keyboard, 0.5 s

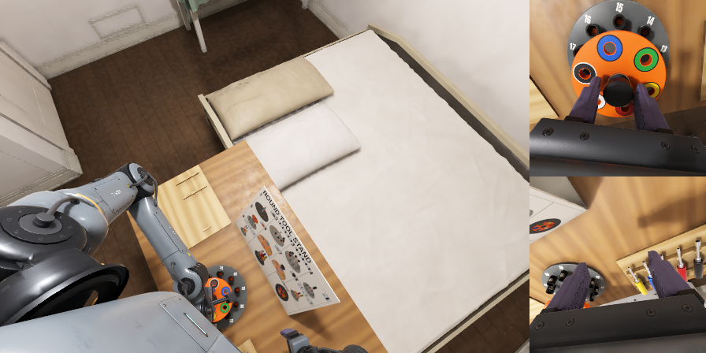R 77 843 -239, -24 97 -6, 27 0 -96, 80. L -182 870 -110, 0 100 0, 10 0 -100, 47. Base. Camera 1014, 0 93 36, 100 0 0

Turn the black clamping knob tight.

L> d1 q62
